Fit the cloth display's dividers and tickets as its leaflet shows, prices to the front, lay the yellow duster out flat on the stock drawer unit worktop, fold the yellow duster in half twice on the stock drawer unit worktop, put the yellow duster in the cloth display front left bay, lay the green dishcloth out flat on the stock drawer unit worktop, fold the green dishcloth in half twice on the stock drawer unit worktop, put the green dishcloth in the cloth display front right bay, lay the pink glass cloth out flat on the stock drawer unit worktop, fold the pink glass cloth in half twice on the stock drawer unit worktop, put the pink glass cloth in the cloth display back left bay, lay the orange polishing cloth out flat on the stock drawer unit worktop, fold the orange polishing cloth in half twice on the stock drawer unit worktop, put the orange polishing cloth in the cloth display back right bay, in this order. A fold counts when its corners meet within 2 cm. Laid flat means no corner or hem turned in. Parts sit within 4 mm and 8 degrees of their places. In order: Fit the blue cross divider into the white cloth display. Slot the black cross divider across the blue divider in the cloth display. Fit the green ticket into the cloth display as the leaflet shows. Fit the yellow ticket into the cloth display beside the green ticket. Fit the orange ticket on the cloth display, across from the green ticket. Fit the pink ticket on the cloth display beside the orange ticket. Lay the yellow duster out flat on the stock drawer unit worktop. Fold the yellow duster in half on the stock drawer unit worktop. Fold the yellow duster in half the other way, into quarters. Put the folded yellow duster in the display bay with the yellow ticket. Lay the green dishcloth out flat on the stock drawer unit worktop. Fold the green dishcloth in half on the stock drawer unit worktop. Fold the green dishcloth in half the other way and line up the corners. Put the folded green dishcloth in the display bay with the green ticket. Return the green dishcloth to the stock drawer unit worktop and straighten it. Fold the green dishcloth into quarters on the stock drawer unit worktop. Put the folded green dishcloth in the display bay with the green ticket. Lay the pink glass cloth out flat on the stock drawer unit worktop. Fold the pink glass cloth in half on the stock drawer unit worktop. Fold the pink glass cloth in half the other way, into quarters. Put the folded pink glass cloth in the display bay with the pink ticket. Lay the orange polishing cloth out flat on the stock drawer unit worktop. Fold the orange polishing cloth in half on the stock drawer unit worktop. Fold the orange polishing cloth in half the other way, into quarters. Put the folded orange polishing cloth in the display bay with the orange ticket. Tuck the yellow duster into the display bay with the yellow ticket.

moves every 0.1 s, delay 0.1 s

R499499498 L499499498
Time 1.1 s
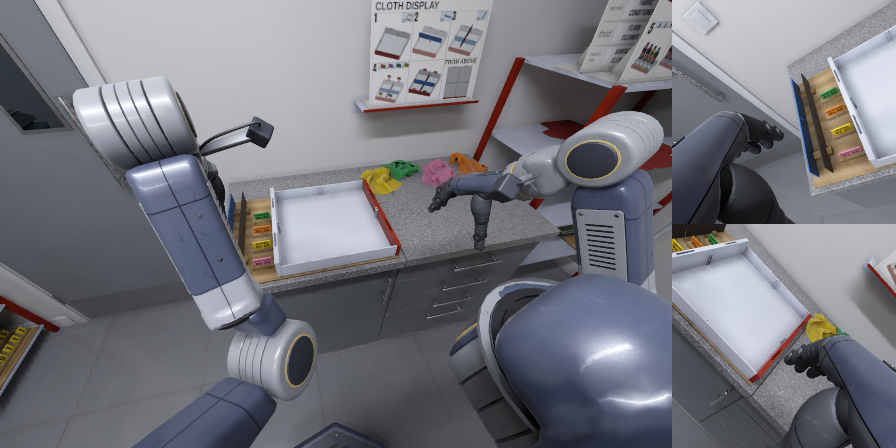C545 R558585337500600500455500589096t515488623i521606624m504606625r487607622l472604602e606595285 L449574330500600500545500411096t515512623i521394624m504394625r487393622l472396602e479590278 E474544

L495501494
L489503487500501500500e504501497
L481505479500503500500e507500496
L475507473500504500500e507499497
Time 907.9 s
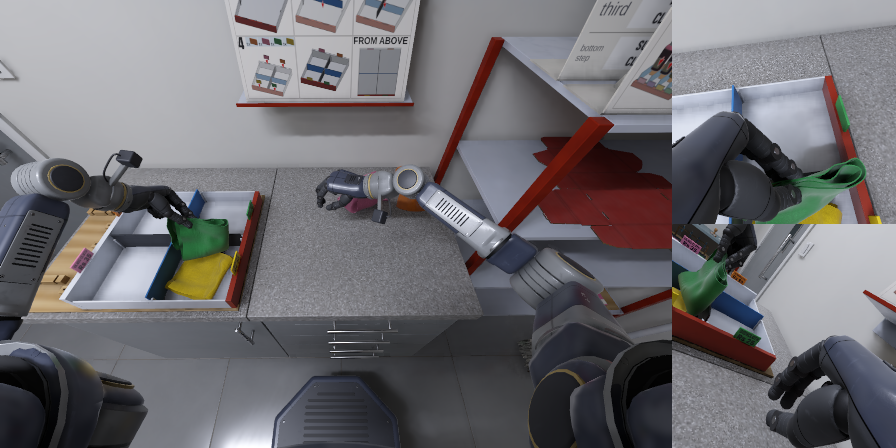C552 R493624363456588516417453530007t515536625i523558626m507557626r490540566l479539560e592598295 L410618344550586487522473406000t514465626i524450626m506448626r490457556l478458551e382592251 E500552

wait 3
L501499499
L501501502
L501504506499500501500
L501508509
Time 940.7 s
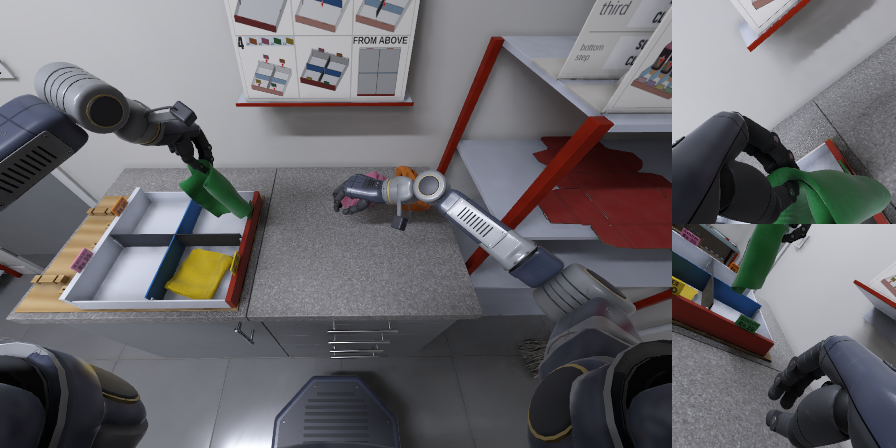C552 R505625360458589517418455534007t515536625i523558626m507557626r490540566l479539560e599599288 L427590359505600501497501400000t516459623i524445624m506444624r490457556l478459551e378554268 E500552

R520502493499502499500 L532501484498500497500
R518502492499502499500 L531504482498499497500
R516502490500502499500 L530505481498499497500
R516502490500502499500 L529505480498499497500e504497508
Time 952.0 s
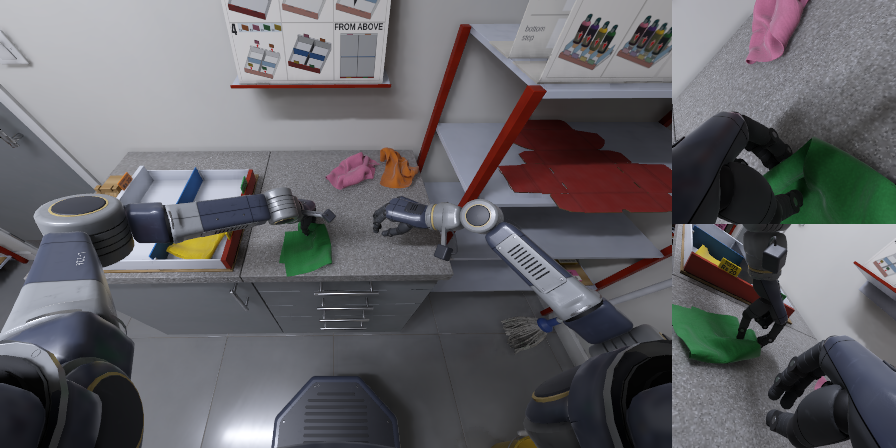C552 R530632347467593518420462546007t515536625i523558626m507557626r490540566l479539560e612601264 L478652364499600496482496402018t515469624i524436626m506436625r490459562l478460556e408575303 E500552

L495481501505505499500t500505500e490489496
L493478499505508499500m500499500r500500502l500500502e487484494
L490478495504512499500r500500502l500500502
L487478493504515498500
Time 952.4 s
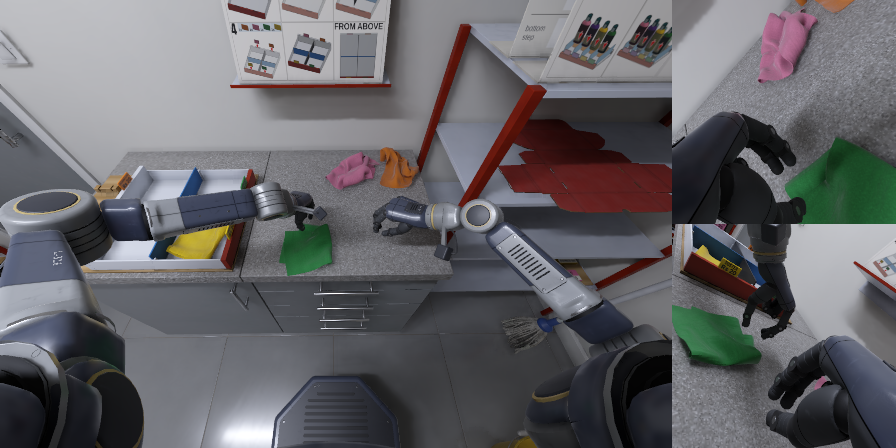C552 R530632347467593518420462546007t515536625i523558626m507557626r490540566l479539560e612601264 L475643364501600504469504405030t515476625i524431625m506431625r490459564l478461559e401569299 E500552

L483479490504516498500r500501501
L482482488504516498500r500501501
Re500499502 L482487487504516497500e482473482
L483492487503516497500e487469485
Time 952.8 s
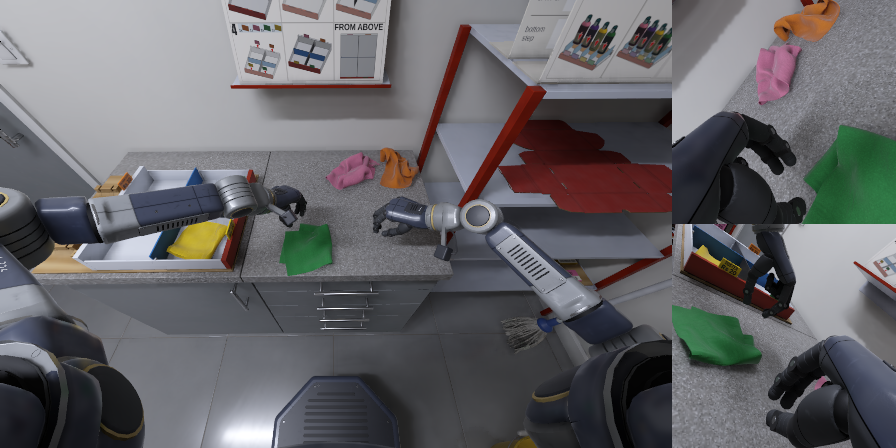C552 R530632348467593518420462546007t515536625i523558626m507557626r490540566l479539560e612601264 L468635360506599510447511416030t515476625i524431625m506431625r490460566l478461559e391559291 E500552

L486496488503514498500e493473490
L488499490503513498500e492488489
L490501490503513497500e486520481
L490502490503515497500e481546472
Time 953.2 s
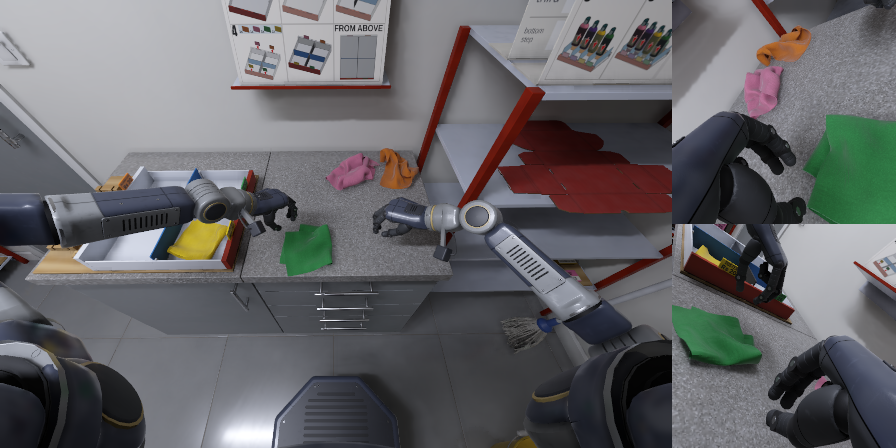C552 R530633348467593518420462546007t515536625i523558626m507557626r490540566l479539560e612601264 L463635356512598513432517429030t515476625i524431625m506431625r490460566l478461560e386556284 E500552

L492504490502516497500e486554473
L494503493502515497500e495546481
L496503495502511498500e500530489
L499501497501506499500
